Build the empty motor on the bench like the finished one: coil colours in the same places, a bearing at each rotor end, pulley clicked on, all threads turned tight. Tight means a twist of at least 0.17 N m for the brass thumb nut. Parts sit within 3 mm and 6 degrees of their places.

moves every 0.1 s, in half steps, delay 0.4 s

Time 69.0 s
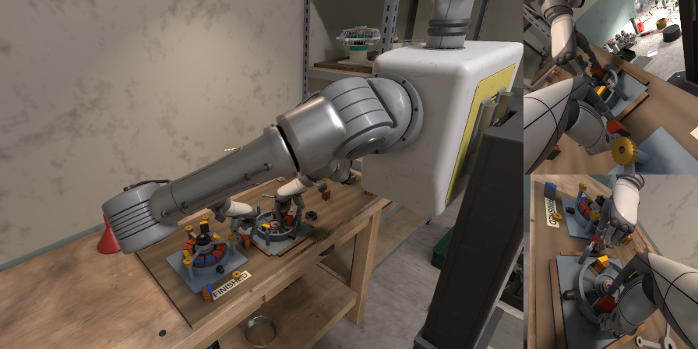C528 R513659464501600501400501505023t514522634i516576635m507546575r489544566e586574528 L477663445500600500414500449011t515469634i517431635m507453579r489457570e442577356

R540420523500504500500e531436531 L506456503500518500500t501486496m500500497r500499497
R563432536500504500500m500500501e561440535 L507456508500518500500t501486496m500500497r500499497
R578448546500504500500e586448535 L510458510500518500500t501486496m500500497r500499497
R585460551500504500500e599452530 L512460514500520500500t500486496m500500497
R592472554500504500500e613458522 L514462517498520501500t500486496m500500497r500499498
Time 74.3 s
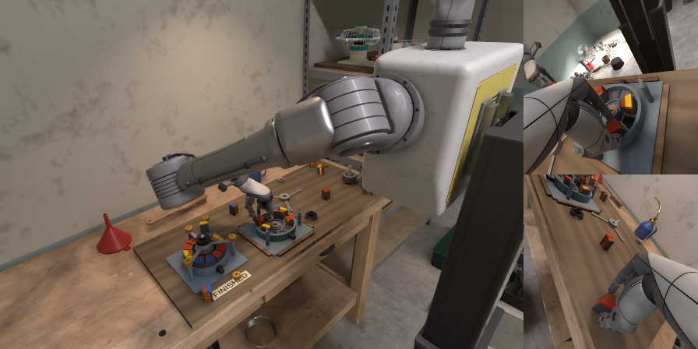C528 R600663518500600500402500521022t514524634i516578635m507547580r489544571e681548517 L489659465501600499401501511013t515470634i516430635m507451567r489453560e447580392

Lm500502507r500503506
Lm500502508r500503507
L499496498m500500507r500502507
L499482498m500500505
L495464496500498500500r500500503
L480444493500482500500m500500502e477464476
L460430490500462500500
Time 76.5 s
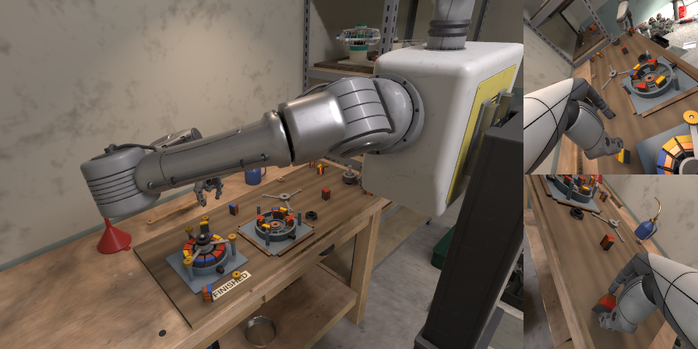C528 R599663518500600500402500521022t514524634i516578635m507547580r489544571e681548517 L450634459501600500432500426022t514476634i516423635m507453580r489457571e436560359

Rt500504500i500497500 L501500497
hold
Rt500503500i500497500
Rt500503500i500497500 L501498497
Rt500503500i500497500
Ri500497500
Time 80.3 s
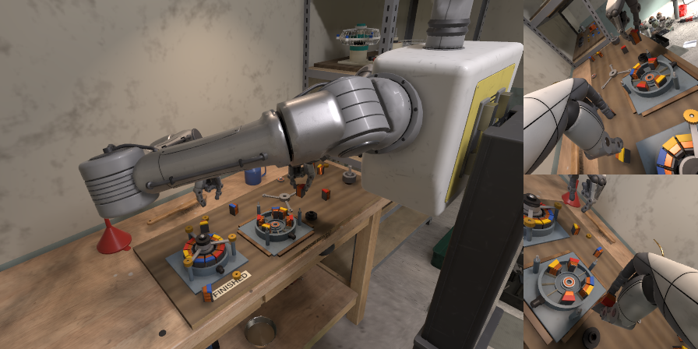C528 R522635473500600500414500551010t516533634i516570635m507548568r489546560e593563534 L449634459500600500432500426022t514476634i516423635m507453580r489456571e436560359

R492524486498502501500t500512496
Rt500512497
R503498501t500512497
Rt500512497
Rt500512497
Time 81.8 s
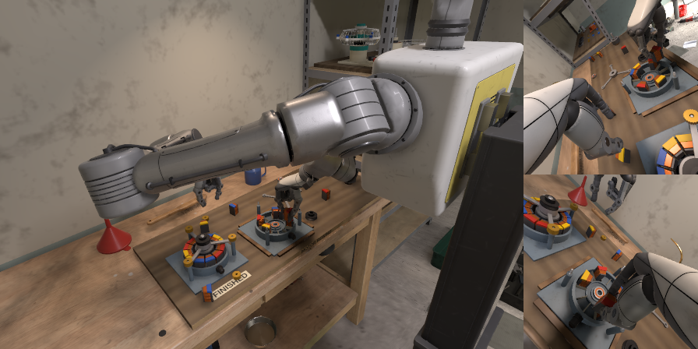C528 R512647458500600500418500557010t516533634i516570635m507548568r489546560e573579520 L449634459500600500432500426022t514476634i516423635m507453580r489456571e436560359

R502524499t499512496
R503532501t499512497
R503536501t499512497e502516492
R503536501t499512497e502514492
R503532501t499512497e502514492
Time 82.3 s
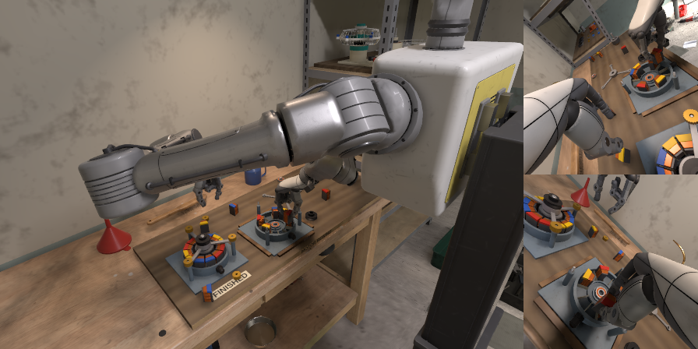C528 R512649458499600500416499554010t516533633i516570635m507548568r489546560e574579520 L449634459500600500432500426022t514476634i516423635m507453580r489456571e436560359

R503522498501500502500t499512497
Rt499512496
Rt499512496
Rt499512497
R503500501t499511497i502487496
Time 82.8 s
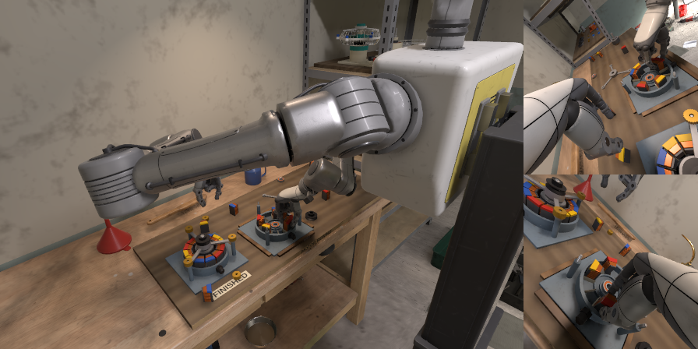C528 R512659458499600501416499554010t516533634i516570635m507548568r489546560e575584518 L449634459500600500432500426022t514476634i516423635m507453580r489456571e436560359

Rt499506499i501494499
Rt500501500i500501500
Rt500500499
Rt500500499i500501500
Rt500499500
Rt500499500i500501500
Rt499495500i500505500m500500501r500500501
Rt499493501i500506500m500499506r500498505
Ri500504500r500497507
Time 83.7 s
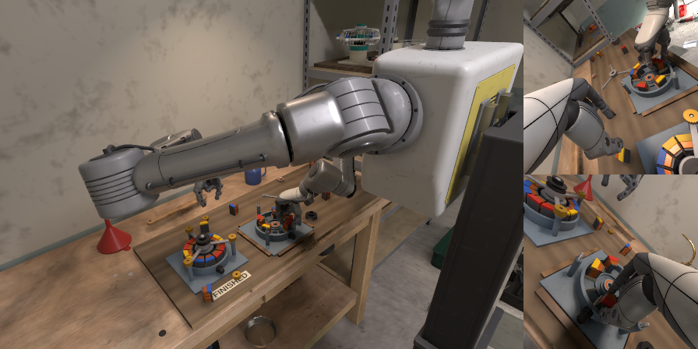C528 R512659458499600501416498554012t515531633i516572635m507548568r489546560e575585518 L449634459500600500432500426022t514476634i516423635m507453580r489456571e436560359

Rm500500507r500497507
R503490498m499500506r500499506
R503474498m499500505
R508454510e501468518
R516436528m500500502r500500501e512450534
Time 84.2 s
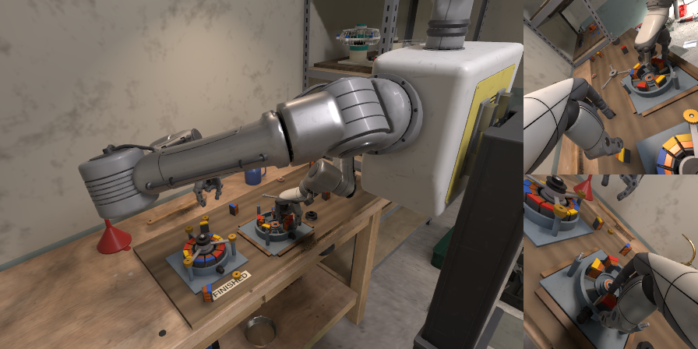C528 R512659458499600501416498554021t514525634i516577635m507547573r489544565e575585518 L449634459500600500432500426022t514476634i516423635m507453580r489456571e436560359

R524432551e534440550
R534446573e559438557
R541462587499498498500e576432559
R544472592e585436551
R543478595e593440544
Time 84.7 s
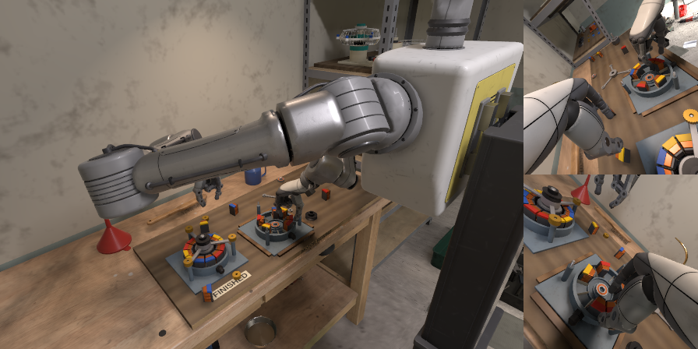C528 R513650460498600501416498554023t514523634i516578635m506547579r489543571e576579522 L449634459500600500432500426022t514476634i516423635m507453580r489456571e437560359

R543484595e596442536
R543488595500498500500e595444527
R543490595e593446519
R544494597e589448512
R544496597
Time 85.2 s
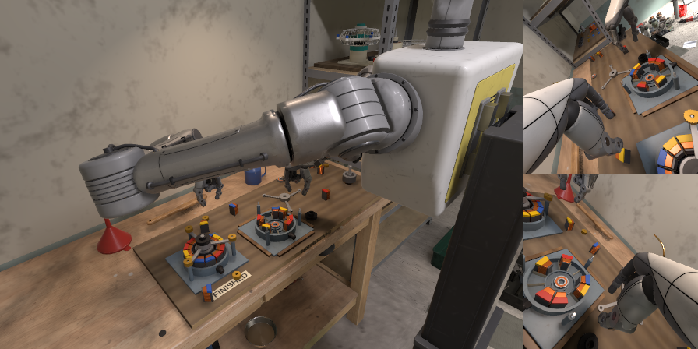C528 R523640483499600500415499553023t514523634i516578635m507547580r489543571e597563535 L449634459500600500432500426022t514476634i516423635m507453580r489456571e436560359

R544498597
R543500595500498500500
R543504595e561466494
R543506595e549466493
R542508593
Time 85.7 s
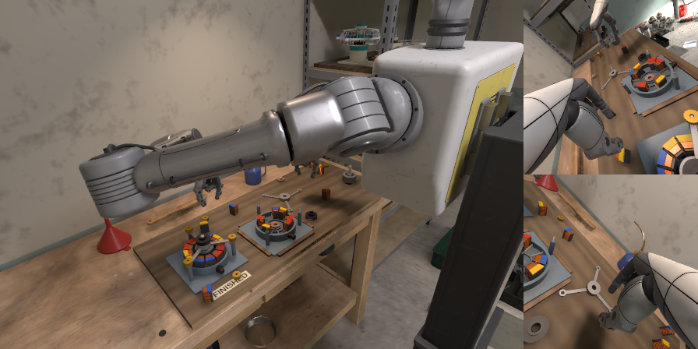C528 R534638508499600500415499552023t514523634i516578635m507547580r489543571e622549540 L449634459500600500432500426022t514476634i516423635m507453580r489456571e437560359

R542510593502498499500
R542516593
R541520591
R541526590
R539534586500500500500
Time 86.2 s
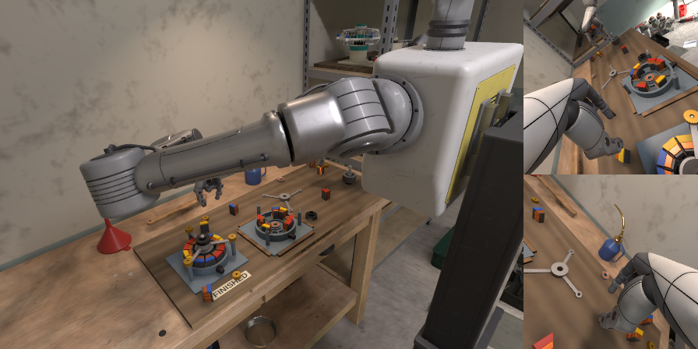C528 R545640534499600500414499551023t514523634i516578635m507547580r489543571e639540538 L450634459500600500432500426022t514476634i516423635m507453580r489456571e436560359

R533536571
R523536549
R515528526
hold
R501500497
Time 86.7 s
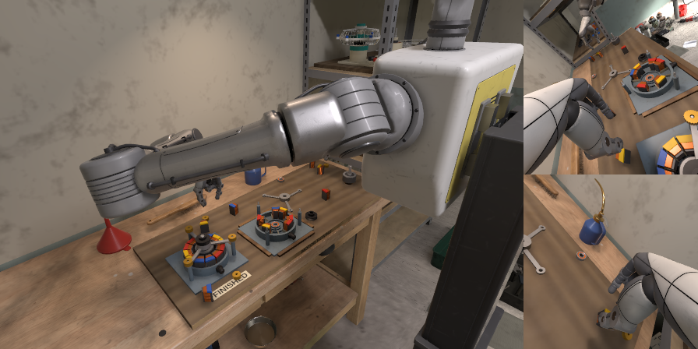C528 R556647559500600500414500550023t514523634i516578635m507547580r489543571e646541536 L450634459500600500432500426022t514476634i516423635m507453580r489456571e436560359

hold
hold
hold
hold
R499498498
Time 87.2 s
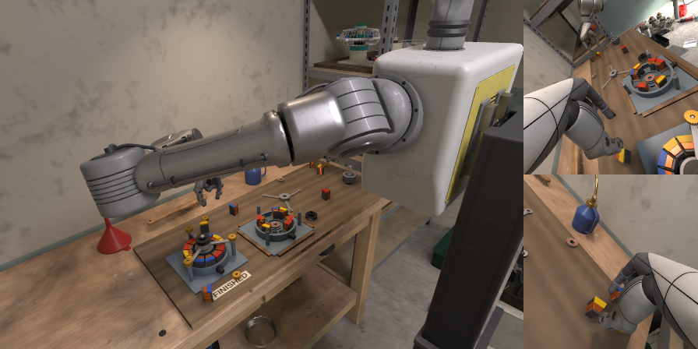C528 R559653566500600500414500550023t514523634i516578635m507547580r489543571e647546536 L450634460500600500432500426022t514476634i516423635m507453580r489456571e436560359

R498498497
hold
hold
hold
R501514497500502500500
R501532497500504500500e487530501
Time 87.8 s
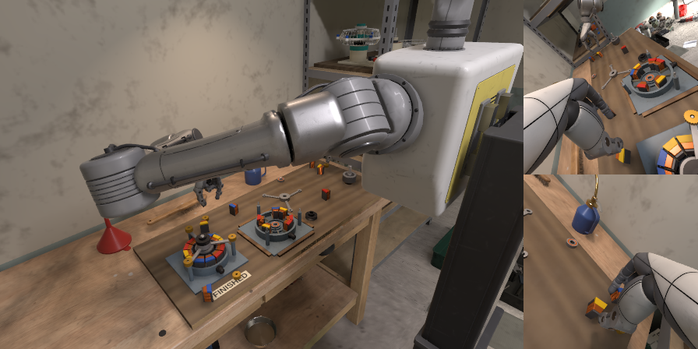C528 R559653566500600500414500550023t514523634i516578635m507547580r489543571e646546536 L450634460500600500432500426022t514476634i516423635m507453580r489456571e436560359

R501546497500504500500e486542499
R501548497e489546497
R501532497
hold
hold
hold
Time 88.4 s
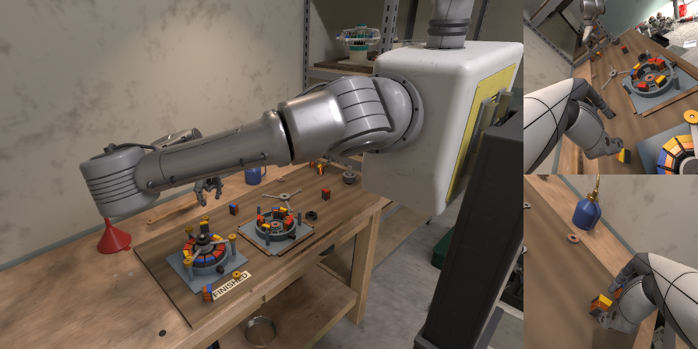C528 R559659566500600500415500552023t514523634i516578635m507547580r489543571e645551536 L450634459500600500432500426022t514476634i516423635m507453580r489456571e437560359

hold
hold
Rt501504500i500497500
Rt501506500i500495500
hold
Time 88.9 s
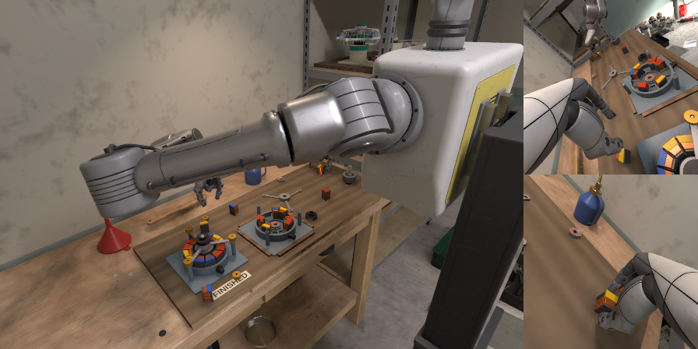C528 R559663566500600500415500552023t514523634i516578635m507547580r489543571e645555535 L450634459500600500432500426022t514476634i516423635m507453580r489456571e436560359

Rt501505500i500495500
Rt501504500i500495500
Rt501504500i500495500
Rt500499500i500495500
Rt500504499i500495499
Rt501511497i501491497m500500497r500501497
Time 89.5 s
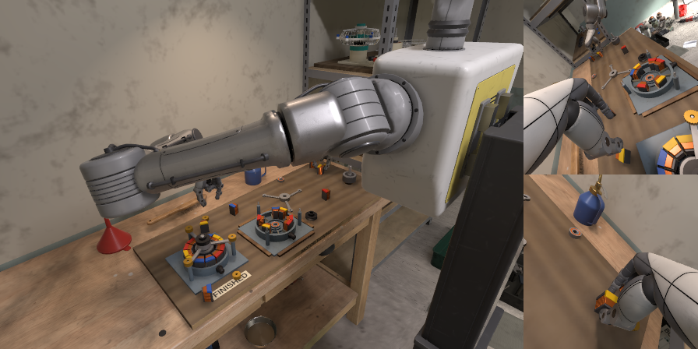C528 R559663566500600500415500552014t515529634i517573635m507547580r489543571e645555535 L450634460500600500432500426022t514476634i516423635m507453580r489456571e436560359

Rt502516495i502488495r500500497
R500486496500498500500t501516496i502488496m500500496r500500497
R496468489500496500500t501515496i502487496m500500497r500500497
R484452472500490500500t501514496m500500497r500500497
R467446445500482500500t501514496m500500497r500501497
R454448425500478500500t501514496m500500497r500501497
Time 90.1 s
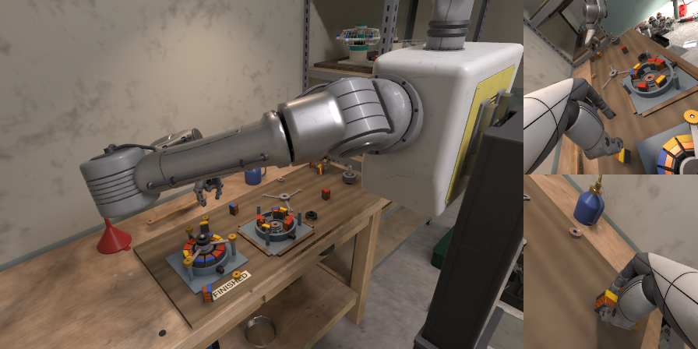C528 R559663566500600500415500552010t516532634i517569635m507547577r489543568e645555535 L450634460500600500432500426022t514476634i516423635m507453580r489456571e436560359

R449458416500476500500t501514496m500500497r500501497
R447470413500476500500t501514496m500500497r500501497e458476512
R448476410500478500500t501514496m500500497e449484512
R446478411500478500500t501514496m500501497r500501498e447486511
R446482411498476501500t501514496r500501499e440490511
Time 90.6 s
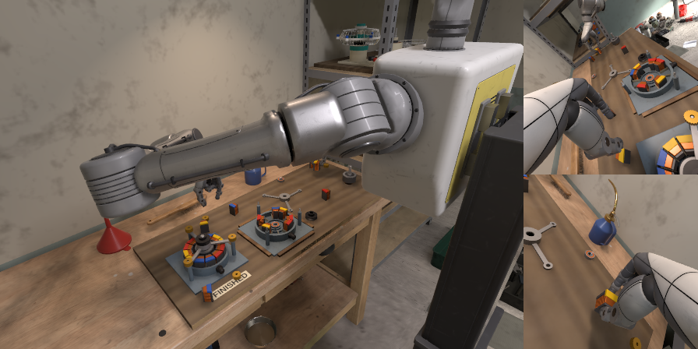C528 R551651554500600501408500540010t516532634i517569635m507547572r489544563e643546537 L450634459500600500432500426022t514476634i516423635m507453580r489456571e436560359

R446484411498476501500t501514496e434494509
R446484411499476498500t501514496r500501500e435500506
R448486410499478498500t501514496e429500505
R448490410500478500500t501514496e426502502
R446492411500476500500t501514496e419502499
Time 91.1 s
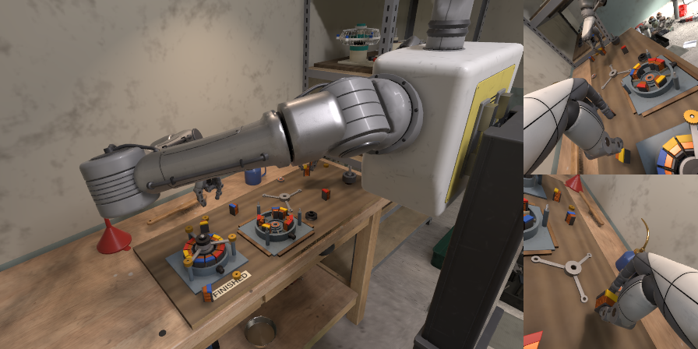C528 R536646531499600500402499519010t516532634i517569635m507548568r489546560e631542540 L450634459500600500432500426022t514476634i516423635m507453580r489456571e436560359

R444490412498476501500t501514496e415502495
R448494410498478501500t501514496e413502491
R448494410500478500500t501514496e413504487
R448496410500476500500t501514496e410504481
R446496411501476502500t501514496e409508475
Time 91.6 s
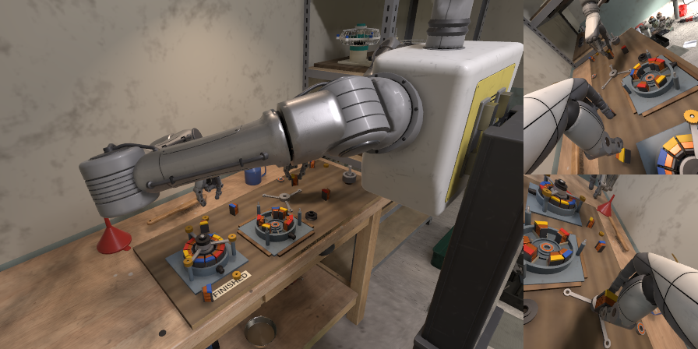C528 R521643507500600501400500498010t516532634i517569635m507548568r489547560e613542541 L449634459500600500432500426022t514476634i516423635m507453580r489456571e436560359

R448500410500478500500t501514496e408508471
R448500410498478501500t501514496e411504467
R448502414498478501500t501514496
R449506416501478502500t501514496
R457510426501480502500t501514496
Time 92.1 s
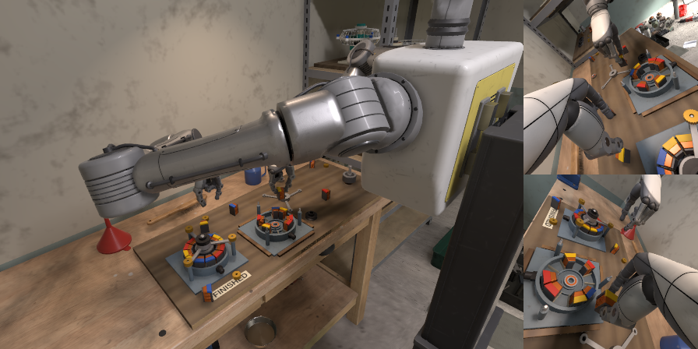C528 R507643483500600501403500477010t516532634i517569635m507548568r489547560e589543537 L449634459500600500432500426022t514476634i516423635m507453580r489456571e437560359

R468510442498484501500t501514496
R482508464498490501500t501514496
R496504484t501514496
Rt501514496
Rt501514496
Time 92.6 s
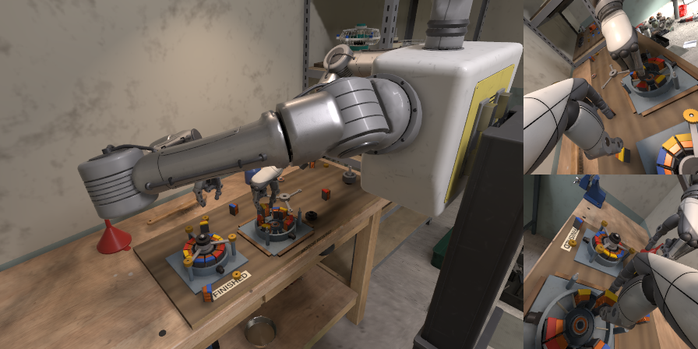C528 R493646462500600501409501458010t516532634i517569635m507548568r489547560e566545526 L449634459500600500432500426022t514476634i516423635m507453580r489456571e436560359

Rt501514496
Rt501514496
Rt501514496
R504498500t501514496
R505498502t501514496
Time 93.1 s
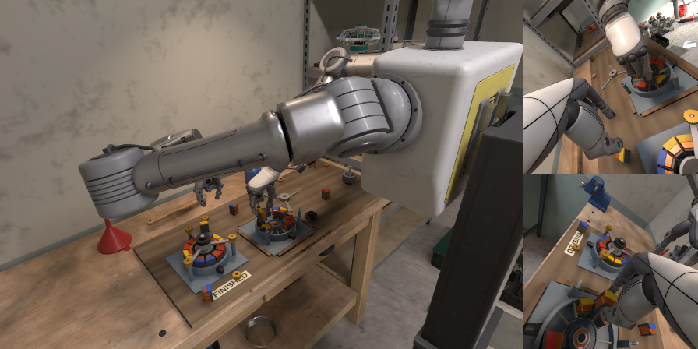C528 R491647459500600500410500456010t516532634i517569635m507548568r489547560e562546524 L449634459500600500432500427022t514476634i516423635m507453580r489456571e436560359

Rt501514496
Rt501514496
Rt501514496
Rt501514496
R501502502t501514496
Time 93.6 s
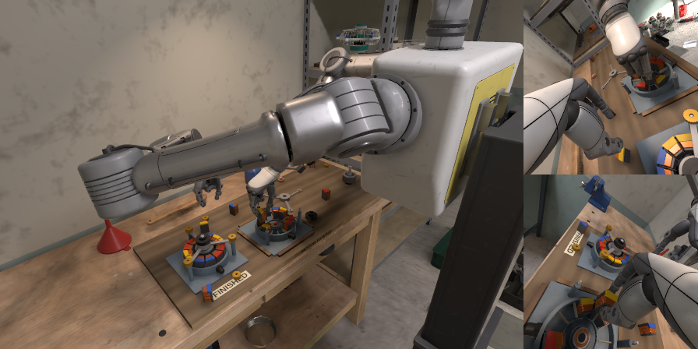C528 R491647459500600500410500456010t516532634i517569635m507548568r489547560e563546524 L449634459500600500432500426022t514476634i516423635m507453580r489456571e436560359

R499508503501500502500t501514496
R501518502t501514496
R503526501t501514496
R503534501t501514496
R502538499t501514496
R503534498t501514496
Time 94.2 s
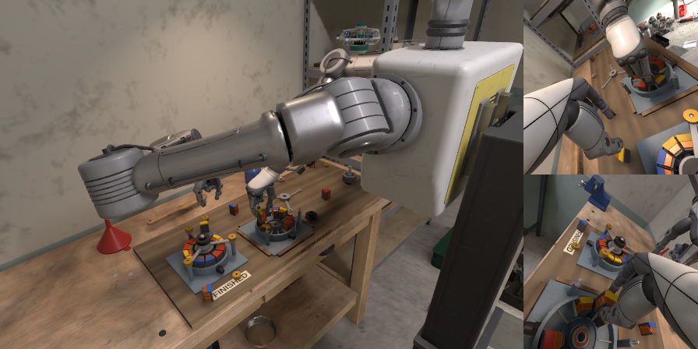C528 R491648459499600500410500456010t516532634i517569635m507548568r489547560e563548524 L449634459500600500432500426022t514476634i516423635m507453580r489456571e436560359

R504528500t501514496e495522491
R503516501t501514496e493510492
Rt501514496e495504496
Rt501514496
Rt501514496
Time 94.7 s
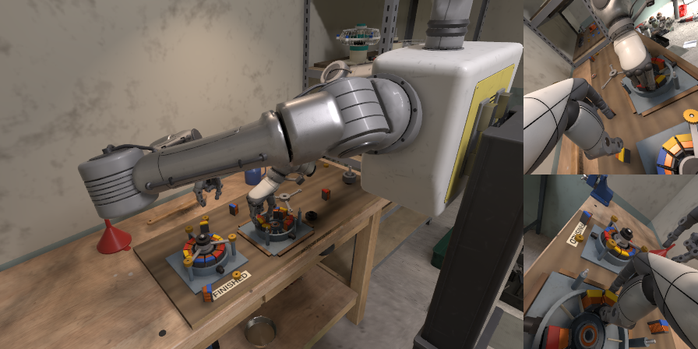C528 R491658459500600500410500456010t516532634i517569635m507548568r489547560e564557523 L449634459500600500432500426022t514476634i516423635m507453580r489456571e436560359

Rt500511497i501490497
Rt500504499i500496499
Rt500499500i500501500
hold
Rt500499500i500501500
Ri500501500
Rt499497500i500503500
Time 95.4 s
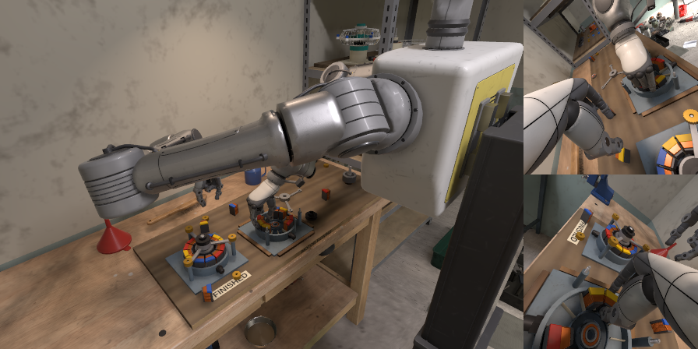C528 R491659459499600500410500456012t515531634i516570635m507548568r489547560e563558522 L449634459500600500432500426022t514476634i516423635m507453580r489456571e436560359

Rt499493500i500507500m500499503r500499503
Rt499494500i500508500m500499507r500497506
Ri500503500m500498508r500497507
R503496498m500500507r500498507
R504482500m500500505 L507502508
R505464504r500500503 L511506517
